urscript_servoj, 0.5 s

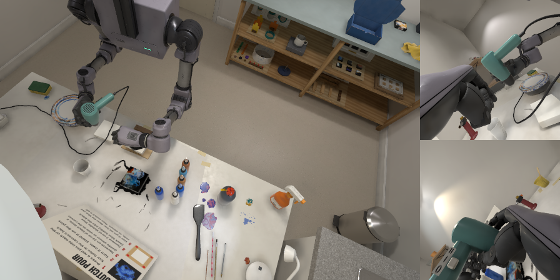R joints -31 4 134 89 -27 17, 379 -102 1006, 37 90 21, 93 -38 0, 54, tips 15 11 124, 24 82 126, 5 79 126, -13 75 121, -33 73 109. L joints 7 0 117 79 -93 -57, 420 32 967, 6 -66 -75, -4 75 -66, 0, tips 21 -44 80, 20 -47 125, 5 -44 74, -11 -40 66, -27 -38 60. Torso joints 462. Base. Camera 807 430 1914, -47 0 -88, -26 96 14
servoj([-0.5365, 0.0683, 2.3313, 1.5610, -0.4706, 0.2924]) # right
rq_move(112) # right
set_thumb([0.015, 0.011, 0.124]) # right
set_index([0.024, 0.082, 0.126]) # right
set_middle([0.005, 0.079, 0.126]) # right
set_ring([-0.013, 0.075, 0.121]) # right
set_little([-0.033, 0.073, 0.109]) # right
servoj([0.1262, 0.0085, 2.0420, 1.3721, -1.6212, -0.9892]) # left
rq_move(255) # left
set_thumb([0.021, -0.044, 0.080]) # left
set_index([0.020, -0.047, 0.125]) # left
set_middle([0.005, -0.044, 0.074]) # left
set_ring([-0.011, -0.040, 0.066]) # left
set_little([-0.027, -0.038, 0.060]) # left
set_torso([0.462])
set_base([0.000, 0.000, 0.0000])

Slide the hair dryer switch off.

servoj([-0.5370, 0.0683, 2.3348, 1.5533, -0.4695, 0.3022]) # right
rq_move(151) # right
set_thumb([0.020, 0.047, 0.116]) # right
set_index([0.025, 0.065, 0.124]) # right
set_middle([0.005, 0.067, 0.123]) # right
set_ring([-0.014, 0.071, 0.121]) # right
set_little([-0.034, 0.073, 0.110]) # right
servoj([0.1263, 0.0074, 2.0413, 1.3717, -1.6207, -0.9901]) # left
set_index([0.021, -0.048, 0.125]) # left
set_base([0.000, 0.000, -0.0001])
